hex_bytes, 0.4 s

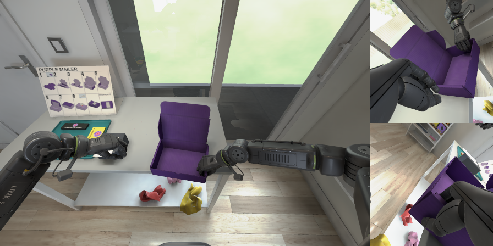R 89 588 270, -4 100 -1, -100 -4 7, 4, tips 14 32 103, 16 48 105, 4 48 104, -11 47 102, -23 46 91. L -225 430 266, 21 97 14, -81 25 -54, 3, tips 13 -32 104, 18 -47 105, 3 -48 105, -11 -47 102, -23 -50 92. Base. Head 0 45. Camera 1416, 0 71 71, 100 0 0

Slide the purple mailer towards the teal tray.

7C08627FF8018037F1FFF7DC79084880B84382A7FB81F8128087FE80C800800800800800800800800800F40800800800800800800800800800800800800800800800800800800800800
